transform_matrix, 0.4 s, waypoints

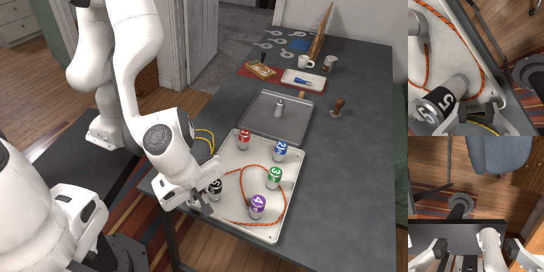R 409 -263 1088, 0 0 -100, 0 -100 0, 80. L 501 85 876, 25 23 -94, -67 -66 -34, 24. Camera 644 -342 1528, -21 70 -68, 96 29 0
right matrix: 1.000 0.000 0.000 0.409 0.000 -1.000 0.000 -0.263 0.000 0.000 -1.000 1.088; gripper: 0.080
left matrix: 0.696 -0.674 0.247 0.501 -0.718 -0.656 0.234 0.085 0.004 -0.340 -0.940 0.876; gripper: 0.024

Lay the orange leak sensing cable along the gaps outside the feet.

left matrix: 0.701 -0.669 0.245 0.490 -0.713 -0.659 0.241 0.074 0.001 -0.344 -0.939 0.960; gripper: 0.048
